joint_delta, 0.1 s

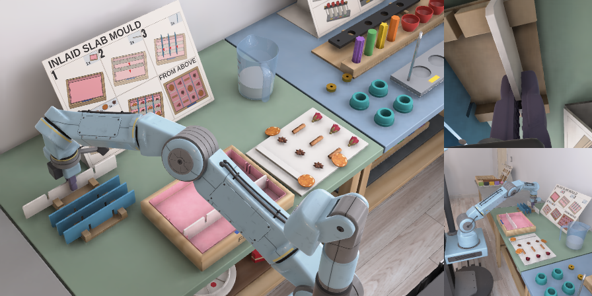R joints -9 56 27 51 -50 91 -86, 696 229 817, 1 0 -100, 100 0 1, 3. Torso joints 340. Base. Camera -341 642 2014, 53 -46 -71, -65 -76 0

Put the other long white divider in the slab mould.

R495494495478495532479497 B500500500
